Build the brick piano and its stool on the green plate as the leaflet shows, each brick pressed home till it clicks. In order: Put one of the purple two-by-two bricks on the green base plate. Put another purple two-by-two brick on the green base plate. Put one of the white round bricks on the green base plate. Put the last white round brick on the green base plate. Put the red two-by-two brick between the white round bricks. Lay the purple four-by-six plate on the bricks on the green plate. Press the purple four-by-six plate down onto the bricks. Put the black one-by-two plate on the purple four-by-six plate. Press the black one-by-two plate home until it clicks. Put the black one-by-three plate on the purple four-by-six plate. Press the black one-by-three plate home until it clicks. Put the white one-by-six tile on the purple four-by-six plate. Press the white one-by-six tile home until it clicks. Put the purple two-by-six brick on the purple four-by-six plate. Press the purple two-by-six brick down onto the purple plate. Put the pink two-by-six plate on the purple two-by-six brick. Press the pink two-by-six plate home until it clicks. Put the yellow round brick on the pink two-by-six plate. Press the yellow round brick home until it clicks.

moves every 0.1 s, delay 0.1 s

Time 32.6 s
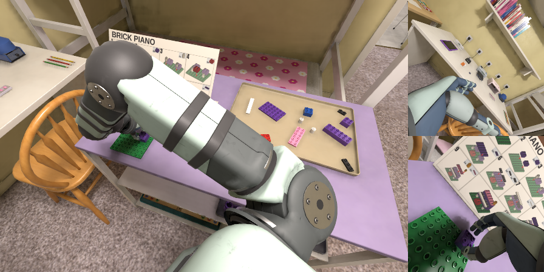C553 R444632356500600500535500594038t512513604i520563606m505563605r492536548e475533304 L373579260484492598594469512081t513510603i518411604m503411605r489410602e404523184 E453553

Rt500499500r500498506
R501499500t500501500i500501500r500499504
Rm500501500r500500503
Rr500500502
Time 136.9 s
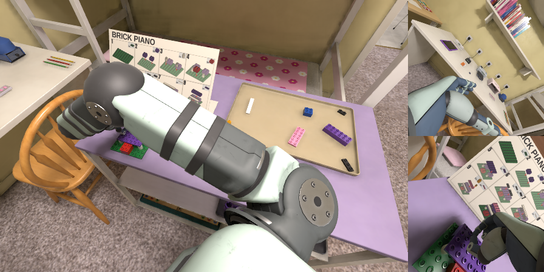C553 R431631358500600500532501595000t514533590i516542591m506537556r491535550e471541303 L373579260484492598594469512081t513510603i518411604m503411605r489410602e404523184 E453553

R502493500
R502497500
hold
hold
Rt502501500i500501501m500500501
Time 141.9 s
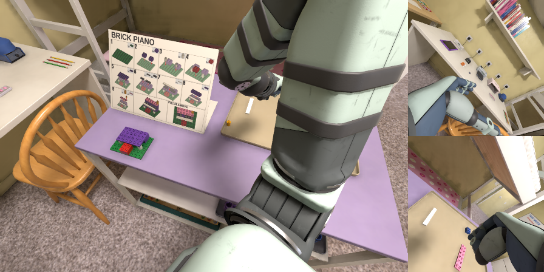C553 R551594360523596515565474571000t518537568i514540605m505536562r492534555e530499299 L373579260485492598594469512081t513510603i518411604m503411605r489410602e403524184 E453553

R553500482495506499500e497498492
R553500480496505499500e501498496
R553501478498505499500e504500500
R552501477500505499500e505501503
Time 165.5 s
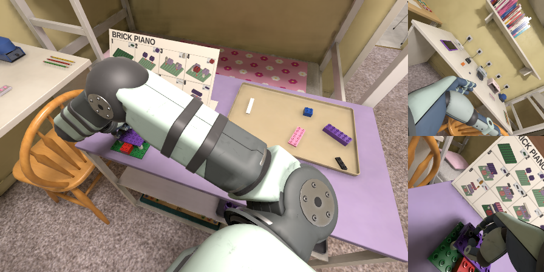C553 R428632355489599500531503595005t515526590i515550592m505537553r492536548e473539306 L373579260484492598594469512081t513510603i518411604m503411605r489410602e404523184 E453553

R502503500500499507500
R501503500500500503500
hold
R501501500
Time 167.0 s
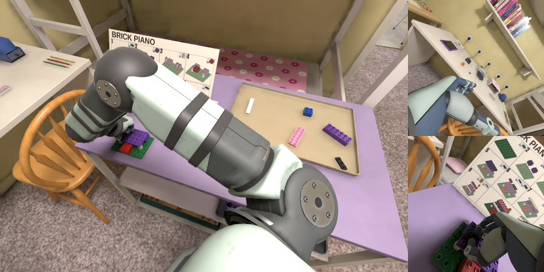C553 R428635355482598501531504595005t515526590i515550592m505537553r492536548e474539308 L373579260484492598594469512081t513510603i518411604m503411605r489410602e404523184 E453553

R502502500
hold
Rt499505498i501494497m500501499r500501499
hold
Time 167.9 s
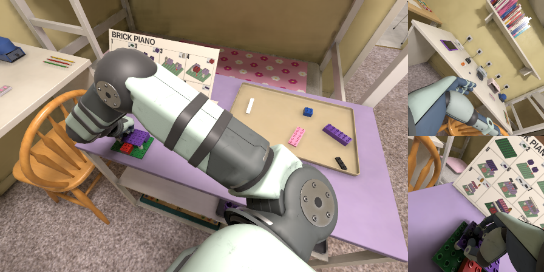C553 R428635355482598501531504595006t515526590i515550592m505538553r491537547e474539308 L373579260484492598594469512081t513510603i518411604m503411605r489410602e404523184 E453553

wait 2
Rt500503499i501497499
R501499500t501500500i500499500
Rt500499500i500501500
R501498500
R501495500t500498500i500502500
R501492500t500498500
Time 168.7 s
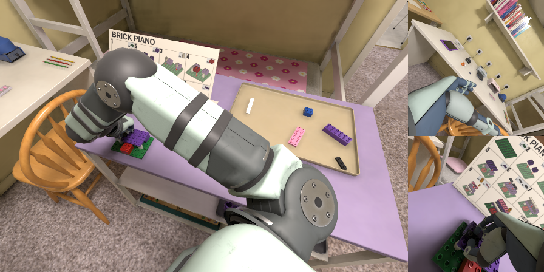C553 R428634355482598501531504595007t515525590i515551592m505538553r491537547e474539308 L373579260484492598594469512081t513510603i518411604m503411605r489410602e404523184 E453553

R501491500500500495500t499496500i499506500m500499504r500499503
R501492500499500490500t499497500m500498506r500499504
R499494500499500488500t499499500m500498506r500499504
R500494501499500489500m500500505r500499505
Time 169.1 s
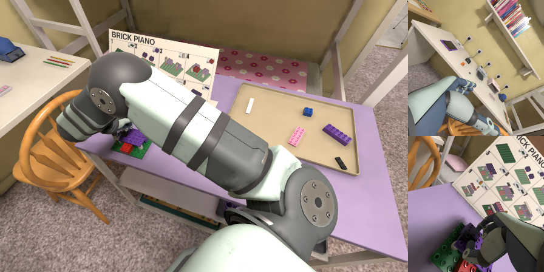C553 R428631355491600501531502595012t514522590i515556592m505536557r492536550e473539305 L373579260484492598594469512081t513510603i518411604m503411605r489410602e404523184 E453553

R500496500499500493500m500500504
Rr500499504
Rm500500502
R502500500
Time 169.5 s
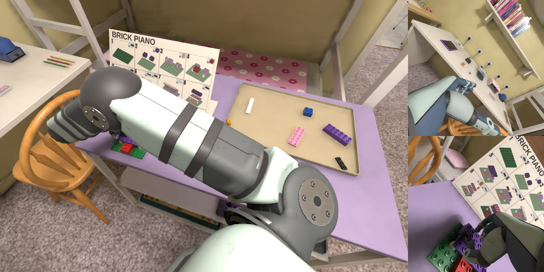C553 R428630355500600500531500595012t514522590i514557592m505536562r492534554e470542302 L373579260484492598594469512081t513510603i518411604m503411605r489410602e404523184 E453553

hold
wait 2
R502500499
hold
hold
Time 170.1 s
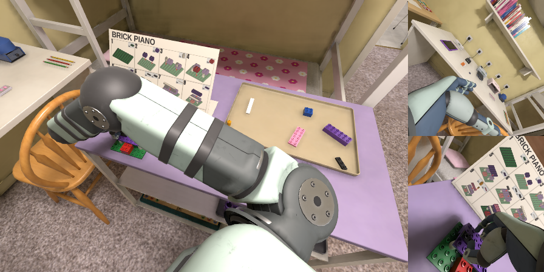C553 R428631355500600500531500595012t514522590i514557592m505536562r492534555e470543302 L373579260484492598594469512081t513510603i518411604m503411605r489410602e404523184 E453553

hold
R501500501500478500500t500503500i500496500
R501500501500456499500t501505500i501495500
R502498500500447500500i501495500
R502499499500446501500i501495500
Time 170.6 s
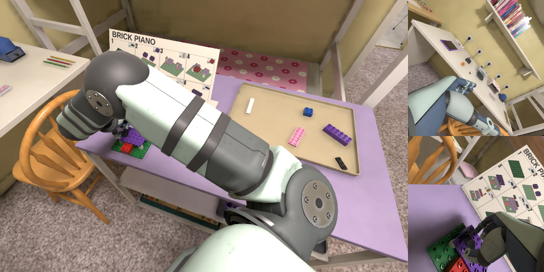C553 R428631355501600500491500600007t514525590i515553592m505536562r492534555e477533306 L373579260485492598594469512081t513510603i518411604m503411605r489410602e404523184 E453553

R501500499500446501500i500495500
R500500500500446500500t500501500i500495500
R500500500500446500500t500502500i501495500
R501499501500449500500t500503500i501495500
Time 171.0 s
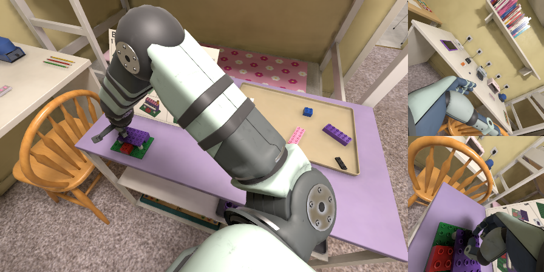C553 R427631355501600500424500565002t515528590i515548592m505536562r492534555e488528317 L373579260484492598594469512081t513510603i518411604m503411605r489410602e404523184 E453553

R501500502499467501500t500504500i501495499
R500500502t500504500i500497499
R499500501t500504500
Rt500504500
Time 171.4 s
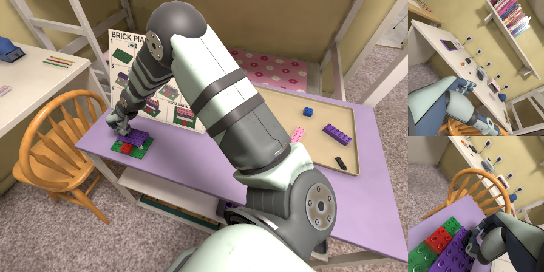C553 R427631355500600500405500531000t515531591i516543591m505536562r492534555e491530322 L373579260484492598594469512081t513510603i518411604m503411605r489410602e404523183 E453553

Rt500505500
Rt500501499i500499499
Rt500502498i500497498m500500498r500500499
Ri501496498m500500497r500500497
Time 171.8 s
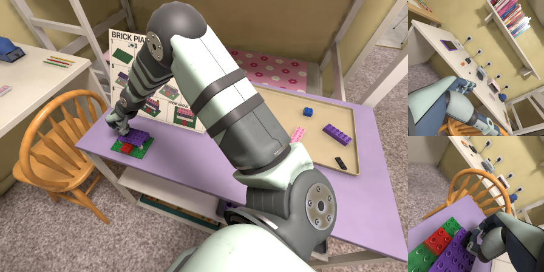C553 R427631355500600499405500531000t515534591i516543592m505536562r492534555e491531322 L373579260484492598594469512081t513510603i518411604m503411605r489410602e404523183 E453553

hold
Rm500500497
Rr500500498
hold
hold
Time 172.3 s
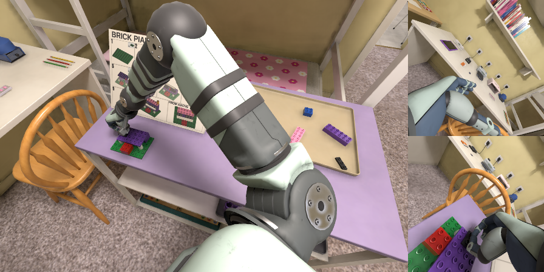C553 R427631355500600499405500531000t514533590i517542591m505537558r492534551e491531322 L373579260484492598594469512081t513510603i518411604m503411605r489410602e404523184 E453553

R501502500
R502505500500499499500i500498499
R502509500t500502499
R501510500
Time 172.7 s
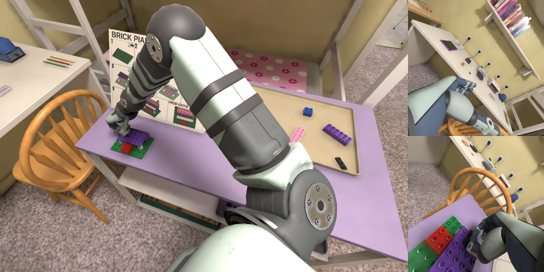C553 R427632355501600499405501531000t514533590i516542591m505536558r492534551e491531323 L373579260484492598594469512081t513510603i518411604m503411605r489410602e404523184 E453553

R501510499
R501510499t501504498i501497498
R502510499t501506497i501495497m500500498r500501498
R502509499t501507498
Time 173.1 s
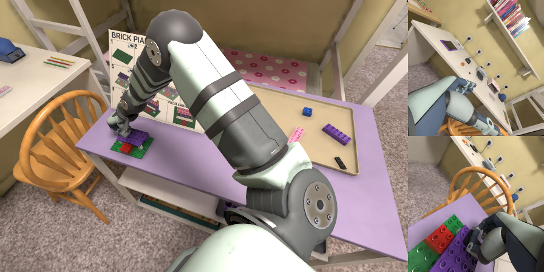C553 R426634356500600500405500531000t515533589i517542590m505536557r492535551e489534324 L373579260484492598594469512081t513510603i518411604m503411605r489410602e403523184 E453553

R502505498m500500497
R502501498r500501498
R502494498m500500498
R502488498i500494498m500501498r500501498
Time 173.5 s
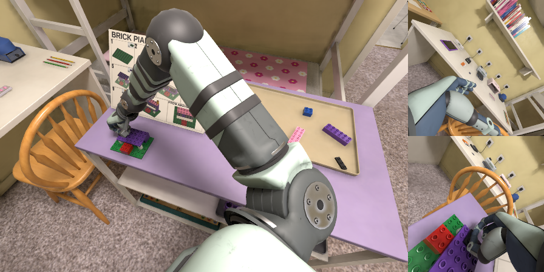C553 R427633355501600499405501531000t515534590i517542591m505537554r492536548e490532323 L373579260484492598594469512081t513510603i518411604m503411605r489410602e404523184 E453553

R502488499i500494497
R502493499m500501499
hold
hold
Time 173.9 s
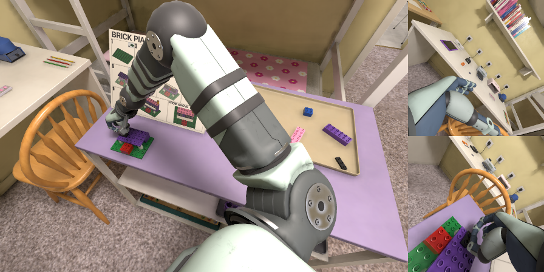C553 R427630355501600499405501531000t514534590i518541591m505538553r492536547e491530322 L373579260484492598594469512081t513510603i518411604m503411605r489410602e404523184 E453553

hold
hold
Rt500502499i498499499
Rt500501499m500500501r500499501
Ri499499499m500499502r500499502
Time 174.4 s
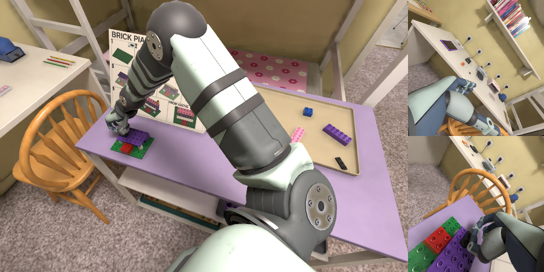C553 R427630355501600499405501531000t514534590i518542591m505538553r492536547e491530322 L373579260484492598594469512081t513510603i518411604m503411605r489410602e404523184 E453553

Rm500499503r500499503
hold
Rm500500502
hold
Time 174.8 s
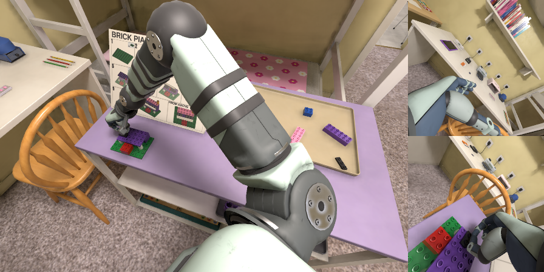C553 R427630355501600499405501531000t514533590i517542591m505537556r492535550e491530322 L373579260484492598594469512081t513510603i518411604m503411605r489410602e404523184 E453553

Rm500500501r500500501e507503509
Re516506518
Re521509522
Re520511521
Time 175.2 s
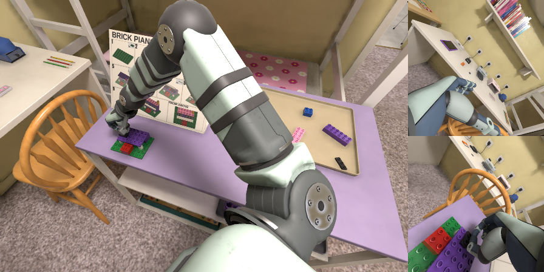C553 R427631355501600499405501531000t514533590i517542591m505537557r492535551e495531325 L373580260484492598594469512081t513510603i518411604m503411605r489410602e404523184 E453553

R501500499i500499499e518513519
Re517515518
Re517517518
Re516519517
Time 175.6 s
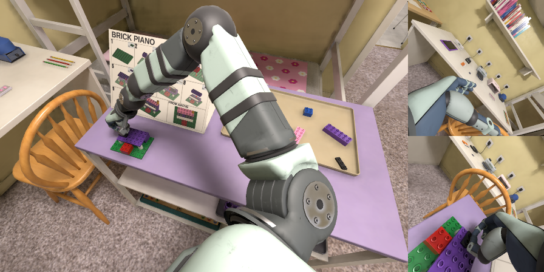C553 R427631355501600499405501531000t514533590i516543591m505537557r492535551e505537335 L373579260484492598594469512081t513510603i518411604m503411605r489410602e404523183 E453553

Re515520515
Re513521513
Re511521512
Re510522511
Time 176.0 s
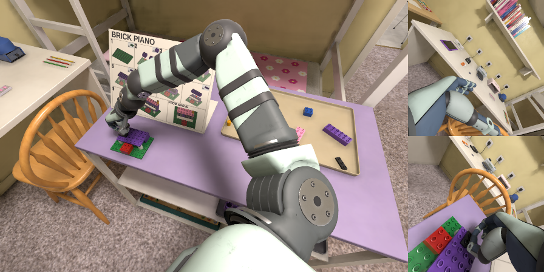C553 R427631355501600499405501531000t514533590i516543591m505537557r492535551e511545341 L373579260484492598594469512081t513510603i518411604m503411605r489410602e404523183 E453553

Re509524510
Re508524508
R501499500e507524507
Re506525506
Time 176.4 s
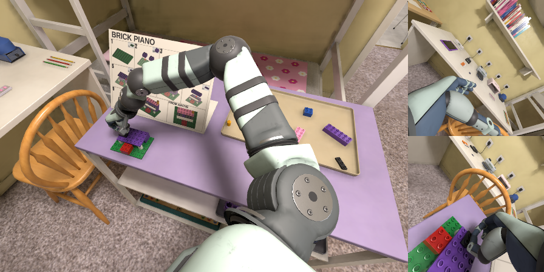C553 R427631355501600499405501531000t514533590i516543591m505537557r492535551e515552344 L373579260484492598594469512081t513510603i518411604m503411605r489410602e404523183 E453553

Re504523504
Re503523503
R501499499e502525503
Re501524502
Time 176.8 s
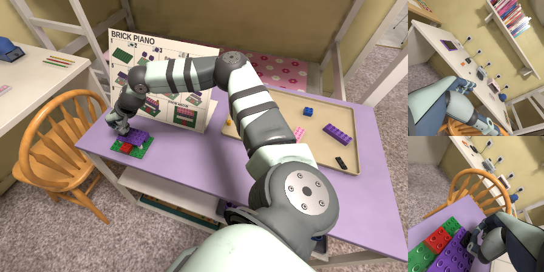C553 R427631355500600499405501531000t514533590i516543591m505537557r492535551e517565346 L373579260485492598594469512081t513510603i518411604m503411605r489410602e403524183 E453553

Re501525500
Re499525499
R501499500e498524498
Re496523497
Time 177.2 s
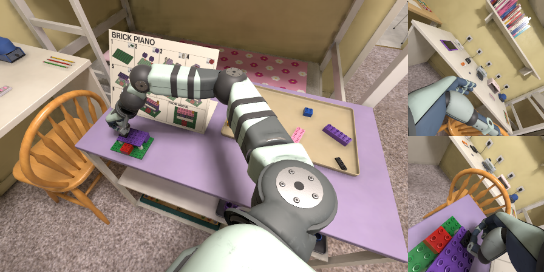C553 R427631355500600499405501531000t514533590i516543591m505537557r492535551e518573347 L373579260484492598594469512081t513510603i518411604m503411605r489410602e403523183 E453553

R503494499t500500499i500500499m500500501r500499500
R507485499502499502500t500495500i499506501m500500503r500499502
R519481500504499504500t500490501i498512501m500500504r500499504
R537488500506499507500t500489502i498514501m500500504r500499504e548503505
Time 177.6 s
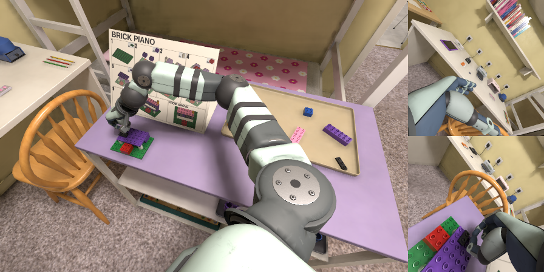C553 R429627355498600501405498530000t514531590i516546591m505537559r492534552e519577346 L373579260484492598594469512081t513510603i518411604m503411605r489410602e404523183 E453553

R551496501508498509500t500492501e565508501
R558500501509497508500t500496500i499504500m500500502e572506495
R560501500510497506500i500501500
R558501499509497505500
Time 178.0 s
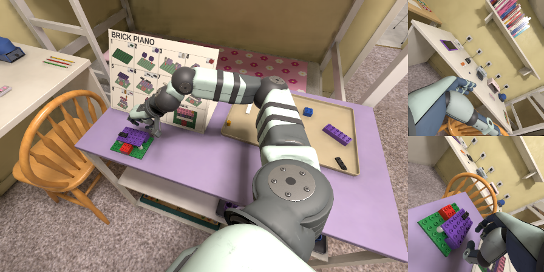C553 R452625356486598515405483526013t514522591i514557592m505537562r492533555e551578345 L373579260485492598594469512081t513510603i518411604m503411605r489410602e403523183 E453553

R558502498509496503500t500501500i500499500
R557502499509496502500
R558502499508496500500
R558502498508497499500
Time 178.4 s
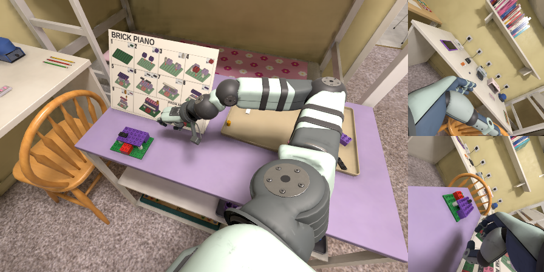C553 R476626357482595526404477518012t514522591i514557592m505537563r492533555e578569333 L373579260485492598594469512081t513510603i518411604m503411605r489410602e403523184 E453553

R557502497507497497500
R558502497507497495500e534468460
R557502496506497494500e528468459
R557502495505497493500e522471459
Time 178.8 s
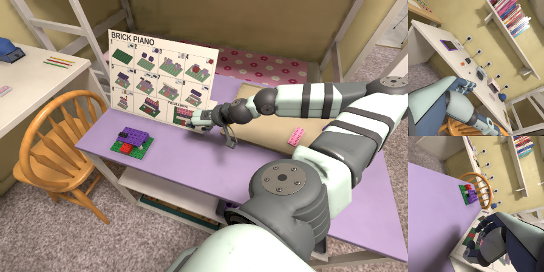C553 R498627356486593535403480512012t514523591i514557592m505537563r492533555e590560321 L373580260485492598594469512081t513510603i518411604m503411605r489410602e403524184 E453553

R557502494504497492500e518474459
R556502494504497491500e513475461
R556502492502497491500
R557502491500497490500
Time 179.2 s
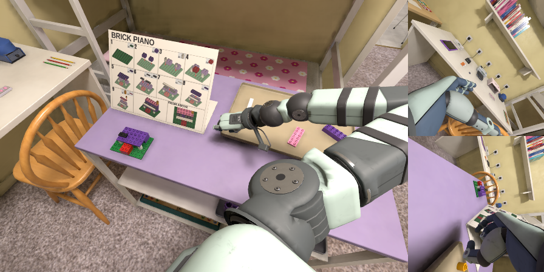C553 R524627354496592540400493506012t514523591i514557592m505537563r492533555e599546299 L373579260484492598594469512081t513510603i518411604m503411605r489410602e403523184 E453553

R557501491498497490500
R556502490497497490500
R555502489495498491500e495478480
R555501488493498491500e491475487
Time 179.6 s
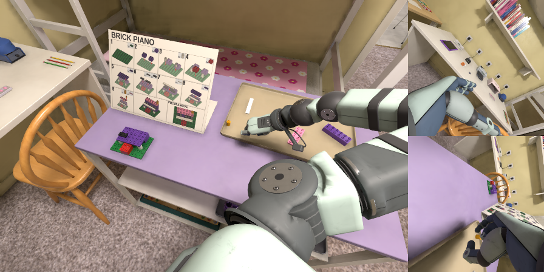C553 R548628350507593537400507502012t514523591i514557592m505537563r492533555e598537287 L373579260485492598594469512081t513510603i518411604m503411605r489410602e403523184 E453553

R555501488492497493500e491480492
R556501487491497494500e492485495
R556501486491497496500e493489500
R556501485490497498500e495492505
